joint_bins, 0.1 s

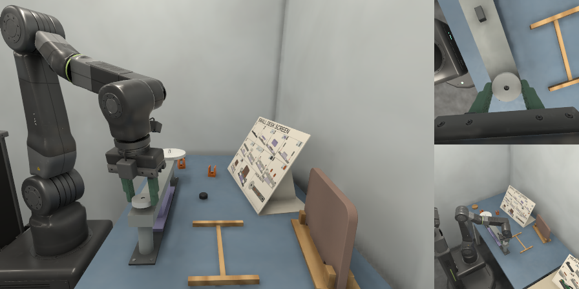R joints 24 10 95 10 77 -102, 368 -170 150, 4 16 -99, 97 -26 0, 49. Torso joints 257. Base. Camera 507 -652 405, 6 97 -25, 100 -6 3

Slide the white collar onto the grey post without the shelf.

128 129 130 128 125 128 102 128 128 128 128
